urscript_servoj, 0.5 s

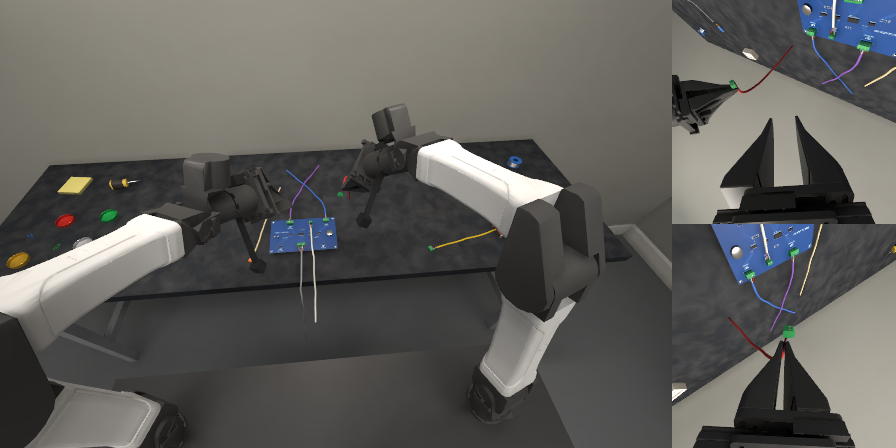R joints 19 19 86 29 77 45, 513 -70 1015, 58 43 -68, 14 78 61, 4. L joints 22 -1 118 1 76 33, 453 75 1023, 70 -54 -46, 22 79 -58, 25. Head -5 52. Camera 29 -6 1499, 61 -5 -79, -9 -100 0
servoj([0.3360, 0.3350, 1.5090, 0.5045, 1.3515, 0.7919]) # right
rq_move(243) # right
servoj([0.3784, -0.0180, 2.0607, 0.0234, 1.3281, 0.5794]) # left
rq_move(171) # left
set_head([-0.0859, 0.9118])

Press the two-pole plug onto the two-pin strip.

servoj([0.3866, 0.3351, 1.5410, 0.4550, 1.3716, 0.8337]) # right
rq_move(255) # right
servoj([0.4443, 0.1759, 1.9399, -0.1114, 1.1720, 0.7634]) # left
